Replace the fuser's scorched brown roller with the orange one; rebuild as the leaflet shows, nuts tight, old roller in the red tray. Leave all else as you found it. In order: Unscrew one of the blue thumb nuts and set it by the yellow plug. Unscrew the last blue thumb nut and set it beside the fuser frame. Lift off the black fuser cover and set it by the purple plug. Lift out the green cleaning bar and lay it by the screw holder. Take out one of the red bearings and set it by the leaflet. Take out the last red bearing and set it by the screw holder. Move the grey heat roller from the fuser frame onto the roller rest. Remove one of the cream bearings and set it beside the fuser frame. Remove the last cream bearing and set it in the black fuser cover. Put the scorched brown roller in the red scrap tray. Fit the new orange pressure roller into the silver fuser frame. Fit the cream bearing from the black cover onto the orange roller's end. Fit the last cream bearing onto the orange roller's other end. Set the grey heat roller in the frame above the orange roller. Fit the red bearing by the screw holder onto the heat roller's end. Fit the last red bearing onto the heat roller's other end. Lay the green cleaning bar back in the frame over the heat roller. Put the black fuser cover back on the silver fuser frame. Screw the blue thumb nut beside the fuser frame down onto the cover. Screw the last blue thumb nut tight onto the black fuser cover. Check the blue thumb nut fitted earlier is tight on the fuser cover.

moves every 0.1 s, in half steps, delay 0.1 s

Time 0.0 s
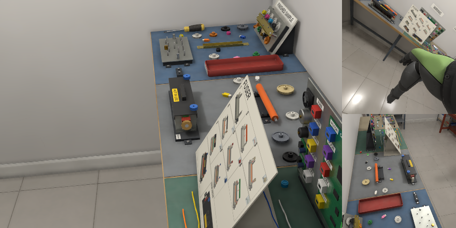C532 R318667482500600500600500503096t515488623i521606624m504606625r487607622e258558463

hold
Rm500498500
Ri498500500m500481499r500489501
Ri496500500m500456485r500458494
Ri495500500m502444462r502436467
Rm502457456r503448447
Ri498500500m502481468r502476456
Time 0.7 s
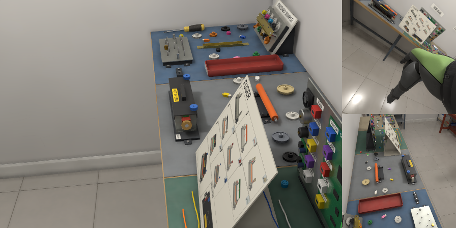C532 R318667482500600500600500503076t515488623i517605624m505554601r488552604e258558463

Rm501495486r501496478
Rm500499493r500499493
Rt500501500i499499500m500500495r500500495
R474508503495502496500t500509501i499491501
R436520507490508490500t500512501i500489501
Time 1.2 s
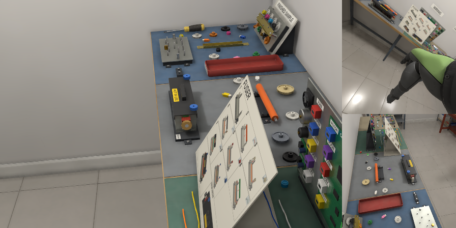C532 R318667482500600499600500503070t515489623i515604624m506543575r490540568e258558463

R406522512487512489500t500515501i500485501
R398518514485514490500t500513500i500487500
R411512516485512492500t500513500i500487500
R436506516488510495500t500514500i500488500
R464504513493508499500t500513500i500488500
